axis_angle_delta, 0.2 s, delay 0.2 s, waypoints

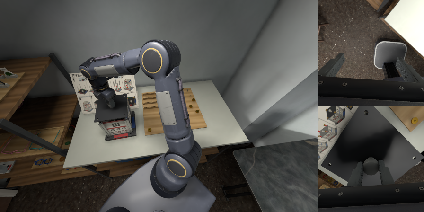R 517 -131 1090, 1 0 -100, -97 -23 0, 31. L 424 331 1174, 0 0 -100, 0 -100 0, 110. Base. Head -42 52. Camera 29 -50 1602, 45 -41 -79, -67 -74 0

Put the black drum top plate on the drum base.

right position: 0.0 0.1 -0.6; rotation: 0.82 -0.57 -0.10 0.2; gripper: 2.3
left position: -0.1 -0.1 0.0
base: 0.0 0.0 0.0
head: 0.4 -0.1
